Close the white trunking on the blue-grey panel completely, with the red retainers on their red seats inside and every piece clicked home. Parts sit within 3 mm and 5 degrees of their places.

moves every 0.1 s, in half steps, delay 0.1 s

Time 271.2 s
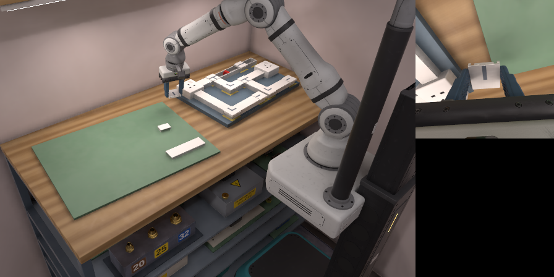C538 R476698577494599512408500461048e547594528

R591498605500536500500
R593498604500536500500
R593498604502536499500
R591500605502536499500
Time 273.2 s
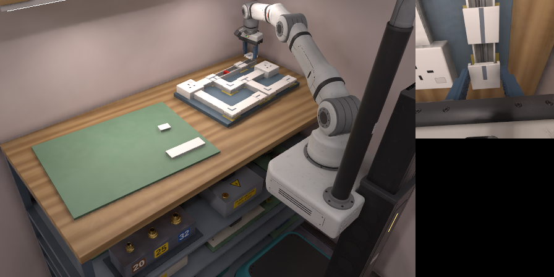C538 R561701674510599510428500570048e582629580

hold
hold
hold
hold
hold
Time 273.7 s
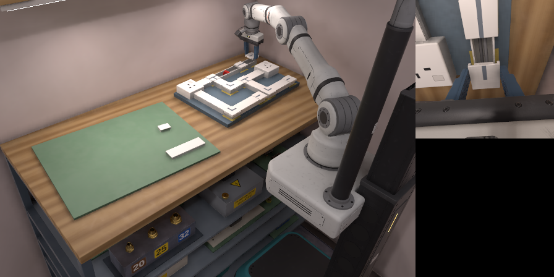C538 R562701675510599510430500571048e582631581

R499510498
R497522499
R498532501
R500532500
R502530499
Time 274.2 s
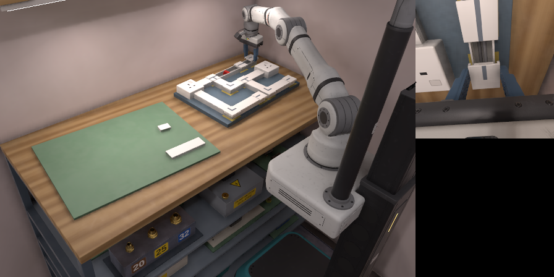C538 R562705675510599510430500571048e582633581

R500528500
R500524500
R500522500
R500508500
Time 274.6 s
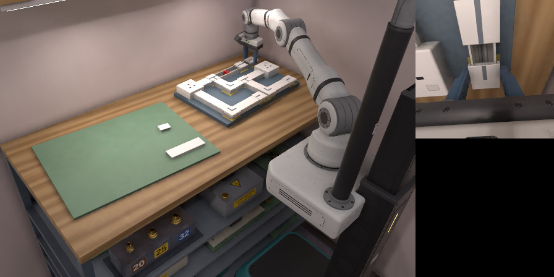C538 R562707675510599510430500571048e582634582

R498496501
R498492501
hold
hold
